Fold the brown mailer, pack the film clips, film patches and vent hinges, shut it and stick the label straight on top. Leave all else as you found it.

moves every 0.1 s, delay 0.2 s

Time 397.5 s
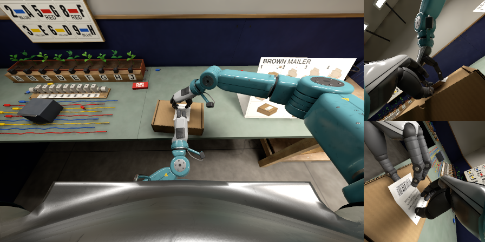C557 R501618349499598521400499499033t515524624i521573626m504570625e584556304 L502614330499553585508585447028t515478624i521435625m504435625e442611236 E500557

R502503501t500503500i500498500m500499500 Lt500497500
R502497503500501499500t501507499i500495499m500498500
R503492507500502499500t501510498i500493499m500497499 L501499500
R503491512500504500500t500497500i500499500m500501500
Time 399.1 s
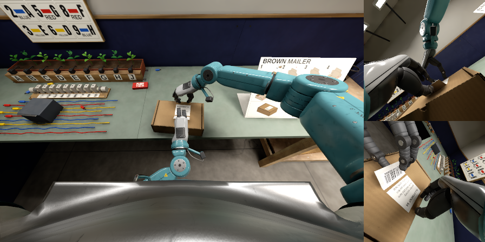C557 R503618358501598521400499508030t515524624i521568625m504570625e581555305 L502613329499553585508584447025t515475625i521435625m504435625e442611236 E500557

Rt501500500i500504501 L499500494
L500500493
Ri501504501 L500500492
Ri501504501 L500500493
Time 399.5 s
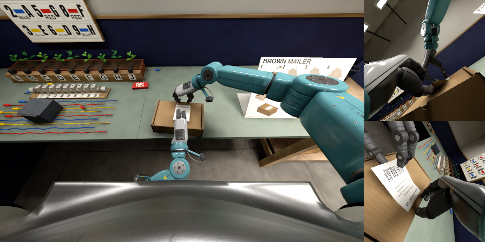C557 R503618358501598520400499508031t515523624i521568625m504570625e581555305 L501613327499553585508585447025t515475625i521435625m504435625e441611234 E500557

Ri500504501
Ri500505501 Lt500499500
Lt501498500
Rt499500500
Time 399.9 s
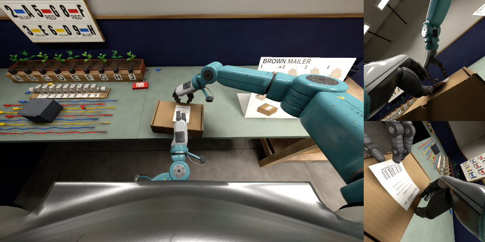C557 R503618358500598521400499508031t516523624i521569625m504570625e581555306 L501613325499553585508585447025t514475624i521435625m504435625e441611233 E500557

hold
Lt500499500
Ri500505501 Le494500510
L500500501e488499522
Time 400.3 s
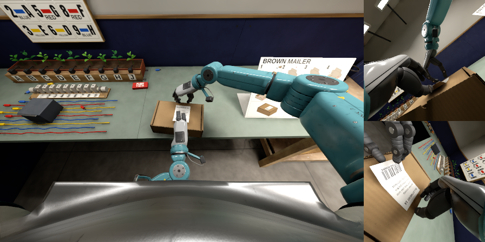C557 R503618358500598520400499508031t515524624i521569625m504570625e582555306 L501613325499553585508584447023t515473624i521435625m504435625e441611233 E500557

Le485498530
Le486496532
Ri500506501 Le488495532
L500500500e491494527
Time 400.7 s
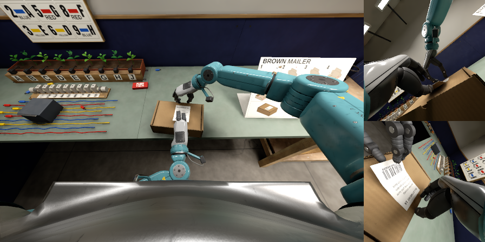C557 R503618358500598520400499508031t515523624i521569625m504570625e582555306 L501612325499553585508585447023t515472624i521435625m504435625e437610241 E500557

L500500498e495497514
L499500496
Ri500506502 L499500494
L499500494
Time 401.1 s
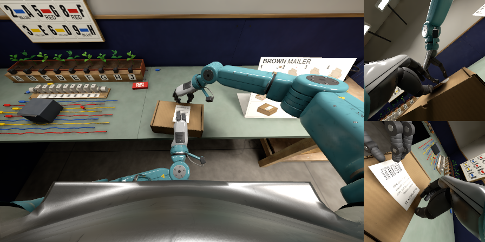C557 R503618358500598520400499508031t515523624i521570625m504570625e582555306 L501612324499553585508585447023t515472624i521435625m504435625e432608251 E500557

L499500495
L499500496
hold
hold
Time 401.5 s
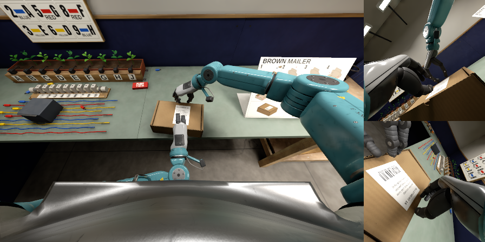C557 R503618358500598520400499508031t515523624i521569626m504570625e582555306 L501612322499553585508584447023t515472624i521435625m504435625e432609249 E500557

Ri500507501
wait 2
Ri500507500 L488496509498501500500t500502500i500498500m500497500
L476493517495503500500t500508500i500492500m500492500
L470491521493504499500t500513500i500487500m500487500
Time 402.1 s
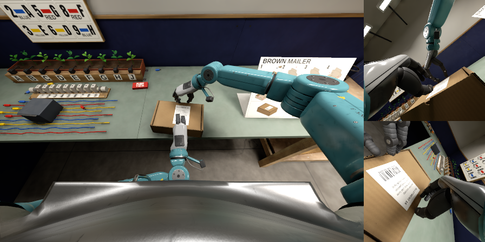C557 R503618358500598520400499508031t515523624i521569626m504570625e582555306 L500612322499553585508584447023t515472624i521434625m504435625e432609249 E500557

L471492520492504499500t500516500i500483500m500484500
L477494518489506499500t500518500i500483500m500483500e470487512
Rt501501500 L482496515486508499500i500488500m500488500
L486497513485508498500m500493500
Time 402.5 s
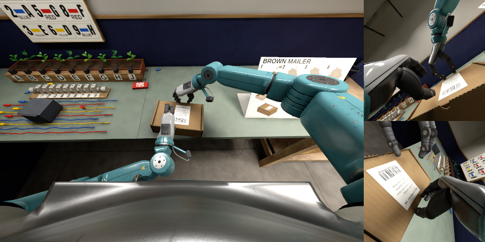C557 R503618358501598520400499508032t515523624i521570625m504570625e582555306 L488609330506564576505576436059t515490624i521416625m504416625e417604253 E500557

L489498511485508498500
Ri500506502 L490500510484508499500
L491500510484509499500
L492500510484509498500
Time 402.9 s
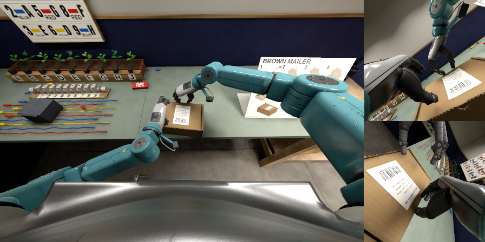C557 R503618358501598520400499508032t515524624i521570625m504570625e581555306 L483609334515579559497560420073t515497624i521410625m504409625e407598259 E500557

L492501510484508498500
L492501510484508499500
R501505501 L492501510484509499500e483475520
R501499500 L492501510484509498500
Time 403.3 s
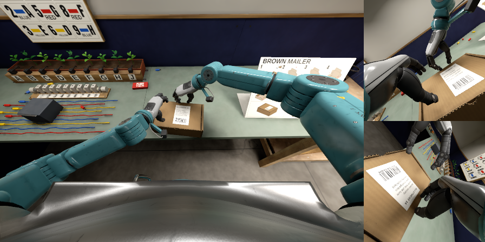C557 R503618358500598520400499508031t515524624i521570626m504570625e582555306 L480609337523589540489543410073t515497624i521410625m504409625e402592264 E500557

R500493498500501498500i501506501 L492501510484508498500
R499492493501502499500 L492501509484508498500
R499495486i500496499 L493503508484508498500
R499499482500502500500i500495499 L494509505486507498500
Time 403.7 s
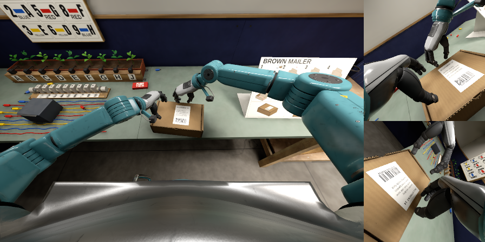C557 R503616356502598521400500509034t515524624i522576627m504570625e583553305 L477610340529595512477519405073t515497624i521410625m504409625e395580273 E500557

R499500484i499495499 L495516502489506499500
R499502490 L496516500
R500504496 L499513499498501500500
R500506499 L500512499
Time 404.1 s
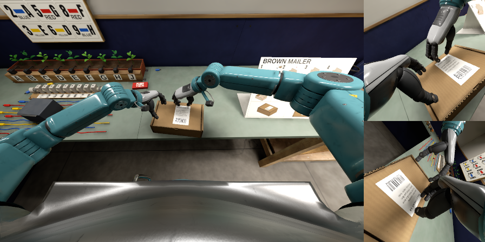C557 R503615350502598521401500511031t516524624i521570626m504570625e586553304 L475615341531595495469505405073t515497624i521410625m504409625e394577276 E500557

R500507500 L501510500
R500507500 L500506500
R499505499500501500500
R499505493i501501500
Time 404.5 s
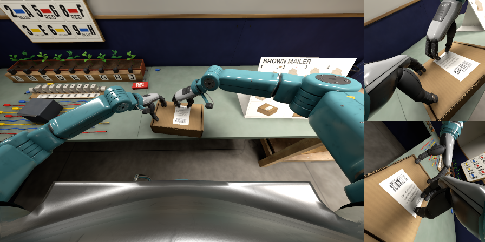C557 R503618350502598521401500511031t516524624i521569625m504570625e586554304 L475618341531595495469505405072t515497624i521410625m504410625e395578275 E500557

R499505486
R499504482
R499504480
R498504480i501502501e504499499 Lm500498501
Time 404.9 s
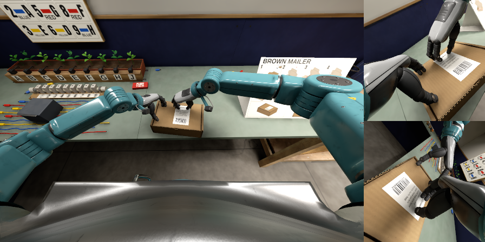C557 R502618346502598521401499512030t516524624i521569625m504570625e588554304 L475618341531595496469506405072t515497624i521410625m504410625e394578275 E500557

R498504481
R498504481i501502501
R498504481
R499503481
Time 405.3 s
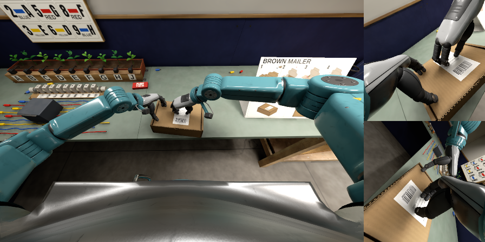C557 R501618338502598521401499512031t516524624i521569625m504570625e590554303 L475618341531595496469506405072t515497624i521410625m504410625e394578275 E500557

R499503481i501502500
R498503481 Lm500497501
R498503482
R499503489
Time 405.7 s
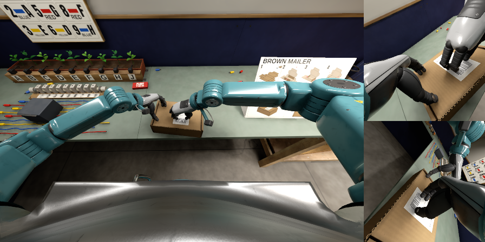C557 R500618330502598521401499512031t516524624i521570625m504570625e592556302 L475618341531595496469506405072t515497624i521410625m504410625e394578275 E500557

R500502496
hold
hold
R502490499t500496500i500504500m500503500 L498490500
R507477498t500491500i500511500m500509500 L493477499m499496500
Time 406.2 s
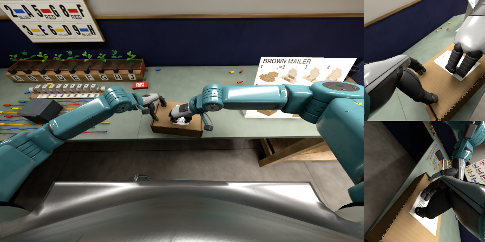C557 R500618328502598521401500512031t516524624i521571625m504570625e592556301 L475618341531595496469506405072t515497624i521410625m504410625e394578275 E500557

R521472498t500486500i500514500m500514500 L479470499m500500499
R535477495t500483500i500515500m500516500 L464473498m500502499
R543480495t500487500m500512500e538481480 L456475497
R546482495e539479476 L454475498
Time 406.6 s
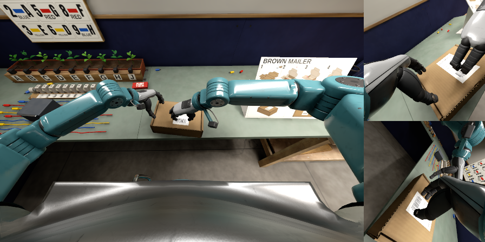C557 R506610326503598521401500512054t515513624i522583625m504581625e601550298 L469609340530595495469505405074t515497624i521410625m504408625e388571273 E500557

R546482495 L453476498
R546482494 L457478498
R546482494 L473486498
R544484495 L490495500
